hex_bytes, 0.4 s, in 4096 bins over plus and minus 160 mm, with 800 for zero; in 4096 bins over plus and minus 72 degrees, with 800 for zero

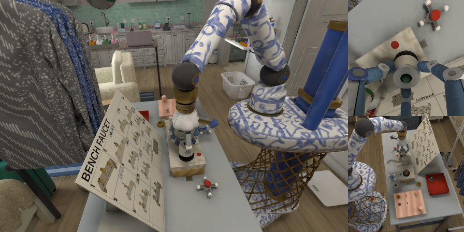R 25 423 447, 0 100 0, -81 0 -58, 44, tips 0 -30 146, 27 15 146, -26 15 146. Base. Camera 536, -2 56 83, 100 4 0

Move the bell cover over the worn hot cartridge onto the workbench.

8107DB52D7FD7FF8DCCA7800800800800800800800800800800800800
